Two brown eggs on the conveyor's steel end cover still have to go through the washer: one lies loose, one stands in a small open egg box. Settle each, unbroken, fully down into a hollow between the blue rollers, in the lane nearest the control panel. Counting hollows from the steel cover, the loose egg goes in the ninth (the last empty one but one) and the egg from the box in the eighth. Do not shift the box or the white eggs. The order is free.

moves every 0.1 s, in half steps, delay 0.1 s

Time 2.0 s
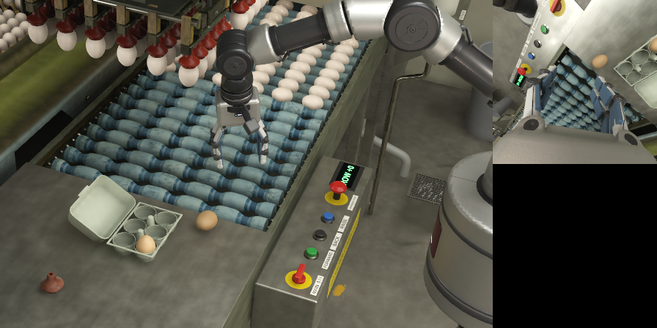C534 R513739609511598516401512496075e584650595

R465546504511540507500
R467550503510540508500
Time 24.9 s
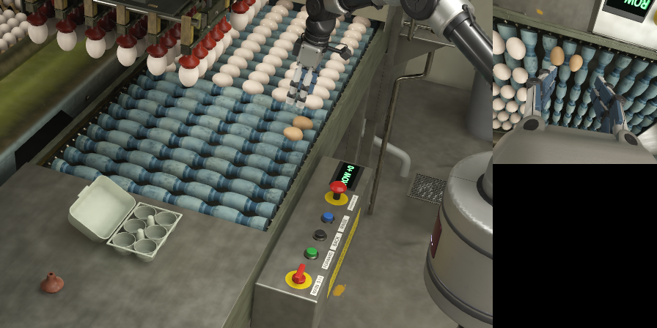C534 R556758715489599505466500406075e609658654

hold
hold
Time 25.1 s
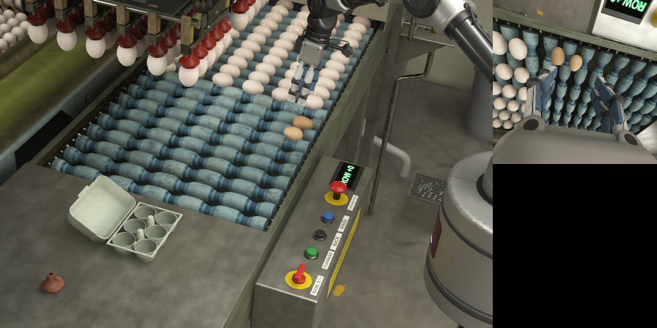C534 R556757715489599504466500406075e609658654

hold
hold
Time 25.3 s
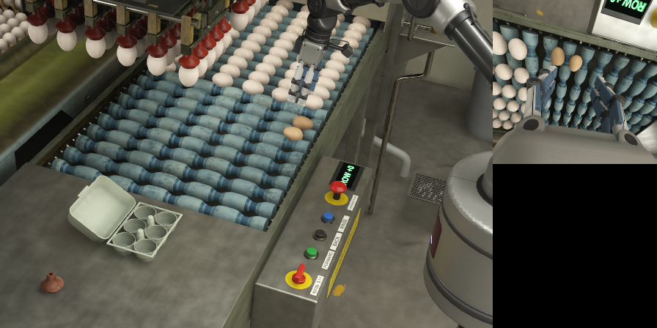C534 R556758715489599504466500406075e609658654

hold
hold
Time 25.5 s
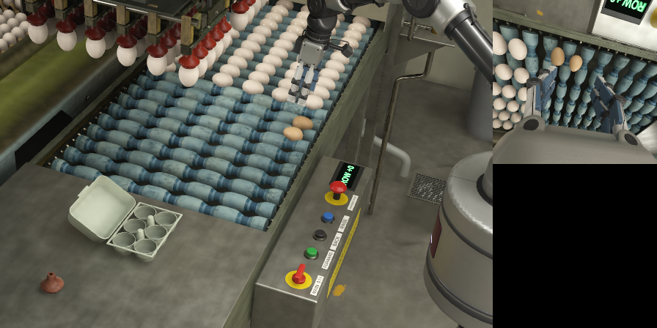C534 R556758715489599504466500406075e609658654

hold
hold
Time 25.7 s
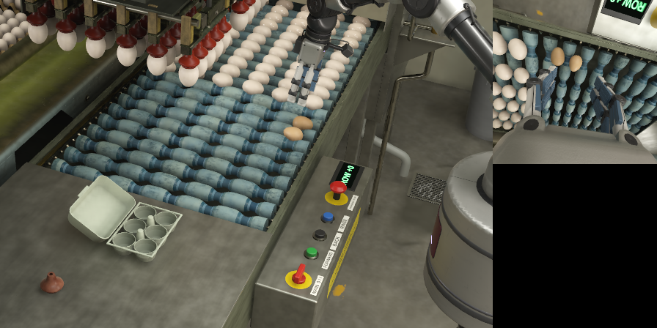C534 R556758715489599504466500406075e609658654

done
